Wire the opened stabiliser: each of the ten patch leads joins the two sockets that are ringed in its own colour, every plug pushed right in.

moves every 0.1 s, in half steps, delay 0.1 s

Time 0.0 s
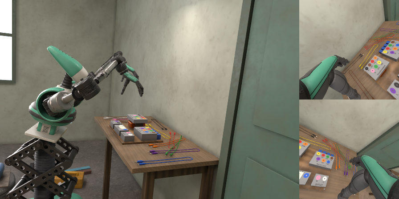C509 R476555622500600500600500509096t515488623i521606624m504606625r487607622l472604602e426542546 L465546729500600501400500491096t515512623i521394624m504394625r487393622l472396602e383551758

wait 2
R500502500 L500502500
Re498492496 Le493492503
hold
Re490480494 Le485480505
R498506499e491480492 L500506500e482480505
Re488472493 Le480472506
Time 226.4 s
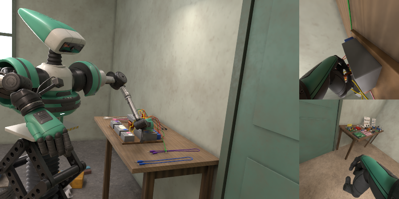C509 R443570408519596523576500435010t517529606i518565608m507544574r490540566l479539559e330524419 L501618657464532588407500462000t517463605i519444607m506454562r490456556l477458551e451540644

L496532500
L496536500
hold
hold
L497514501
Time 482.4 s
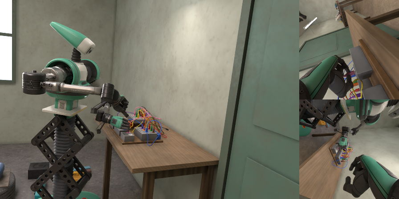C509 R476572548566567534463489592010t517530606i517565608m506543574r490540566l479539560e374538516 L477618641586533539456511589000t516464605i518444608m506454562r490457555l478458551e425591728

L501532503
L502530504t508478486
L500534504t506478485i506524481
L501534506
hold
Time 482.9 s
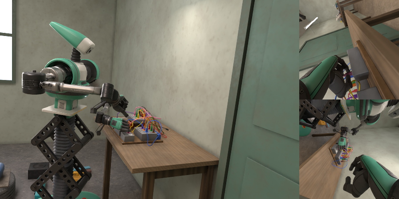C509 R475572548566567534463489592010t517530606i517565608m506543574r490540566l479539560e374538516 L477621641586533538456513589000t513463604i518443609m506454562r490457555l478458551e425591727

L502516504
L502508504
L503506502503500502500
hold
hold
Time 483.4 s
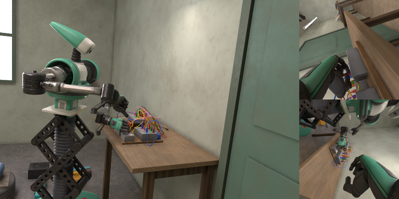C509 R476572548565567534463489592010t517530606i517565608m506543574r490540566l479539560e374538516 L477621640586534538456512589000t512462604i518443609m506454562r490457555l478458551e425591727

hold
L502500501500500500500
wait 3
L500500500
hold
hold
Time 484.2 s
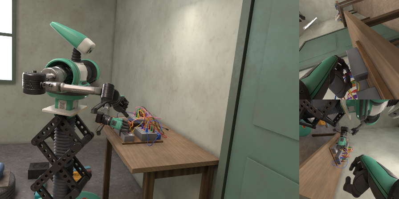C509 R476572548565567534463489592010t517530606i517565608m506543574r490540566l479539560e374538516 L477621640586534539456511589000t514463604i518443609m506454562r490457555l478458551e425591727

hold
Lt506479487i505523482
Lt503489495i502512493
Lt500501500i500501500
Li500499500
Lt500502500i500498500
Lt500502500i500498499
Lt500504501i500497499
Lt501507502i499493499m500501505r500501502l500501501
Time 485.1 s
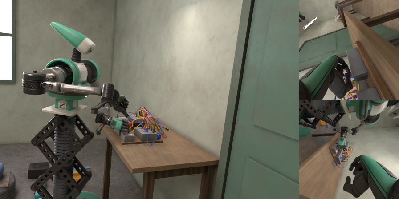C509 R476572548565567534463489592010t517530606i517565608m506543574r490540566l479539560e374538516 L477621640586534539456511589003t513465605i518440609m506454562r490457555l478458551e425591727

Lt503504501m500502507r500502506l501502505
Lt503502501i499497500m500501506r500501504l500501504
Lt503500500m500500506r500501507l501501506
L496494500m500500505
L492486497i500501499m500501504r500501505l501501504
